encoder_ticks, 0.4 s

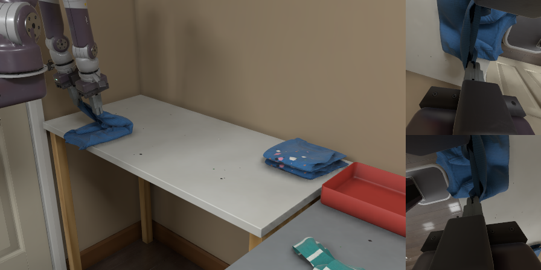R joints -32 38 38 92 4 0 -63, 400 20 119, 17 11 -98, 98 -1 18, 3. L joints -7 28 49 97 0 -7 -83, 402 147 121, 21 -3 -98, -98 0 -21, 3. Torso joints 843. Base. Camera -396 -1234 624, 67 64 -38, 69 -73 0
1688,2482,2480,3091,2095,2051,1335,3,1967,2367,2611,3154,2047,1970,1103,3,843,0,0,2048

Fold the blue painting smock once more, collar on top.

1670,2471,2564,3105,2057,1908,1392,0,1960,2376,2682,3174,2051,1814,1107,2,843,0,0,2048
